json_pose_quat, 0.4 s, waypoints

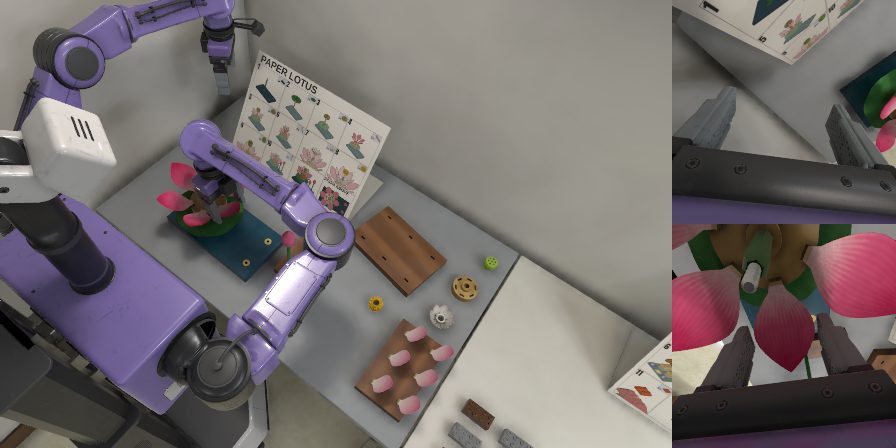R 373 59 151, -1 -19 -98, 100 -4 0, 66. L 620 276 258, 0 0 -100, -80 -59 0, 94. Base. Camera -4 -458 1085, 46 26 -85, 59 -80 7
{"right": {"position": [0.373, 0.059, 0.151], "rotation": [0.065, 0.717, 0.691, -0.070], "gripper": 0.066}, "left": {"position": [0.620, 0.276, 0.258], "rotation": [0.001, 0.893, -0.451, -0.002], "gripper": 0.094}, "base": [0.000, 0.000, 0.000]}

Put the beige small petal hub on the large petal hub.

{"right": {"position": [0.381, 0.042, 0.222], "rotation": [0.061, 0.735, 0.672, -0.067]}}
